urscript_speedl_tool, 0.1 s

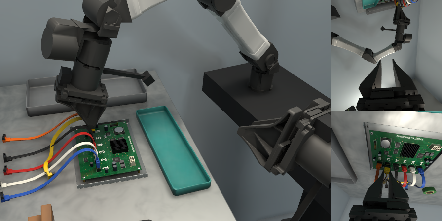R -144 492 666, -33 94 -8, 29 2 -96, 13. L 143 358 472, -60 -13 79, -77 -14 -62, 30. Camera 548, 2 56 83, 100 -3 0

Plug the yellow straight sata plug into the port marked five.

speedl(in_tool([0.000, 0.000, 0.000, 0.00, 0.00, 0.00]), a=5) # right
rq_move(228) # right
speedl(in_tool([0.000, 0.000, 0.000, 0.00, 0.00, 0.00]), a=5) # left
rq_move(152) # left
